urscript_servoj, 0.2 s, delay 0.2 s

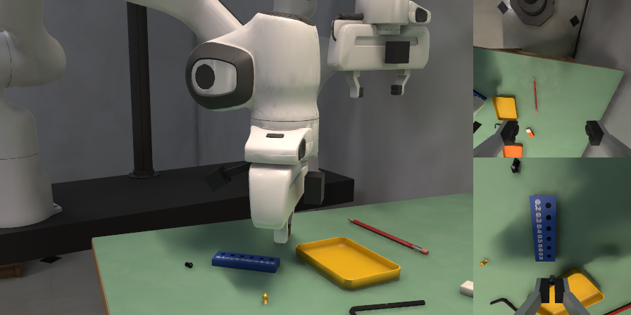R joints 13 37 14 100 -11 45 -13, 664 -77 53, 0 0 -100, -71 71 0, 6. L joints 16 -3 2 130 0 54 18, 542 197 225, 0 0 -100, 0 100 0, 80. Camera 1219 -450 294, -86 47 -21, 48 88 0
servoj([0.2264, 0.6483, 0.2358, 1.7395, -0.1995, 0.7784, -0.2271]) # right
rq_move(237) # right
servoj([0.2844, -0.0601, 0.0403, 2.2665, 0.0027, 0.9352, 0.3224]) # left
rq_move(0) # left

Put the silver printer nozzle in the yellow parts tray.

servoj([0.3054, 0.8254, 0.2488, 1.4194, -0.2320, 0.9251, -0.2819]) # right
rq_move(255) # right
